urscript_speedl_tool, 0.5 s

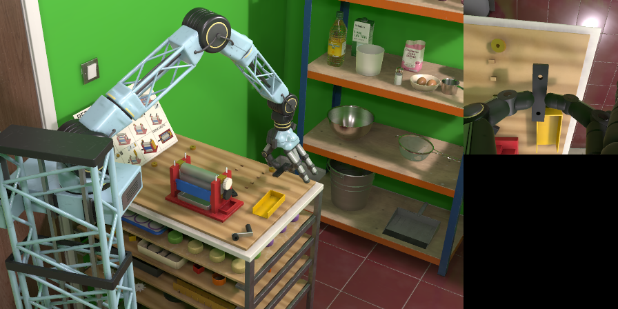R 185 1260 2018, 3 100 -1, 84 -3 -54, 14, tips 0 -22 158, 30 118 162, 0 16 160, -30 117 164. Base. Camera 1347, 0 51 86, 100 0 0

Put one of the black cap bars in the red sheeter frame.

speedl(in_tool([-0.166, -0.065, -0.192, 0.00, 0.00, 0.00]), a=5)
rq_move(254)
set_thumb([0.000, 0.006, -0.002])
set_index([0.000, -0.012, 0.009])
set_middle([0.000, -0.009, -0.004])
set_ring([0.000, -0.005, 0.003])
set_base([0.000, 0.000, 0.000])
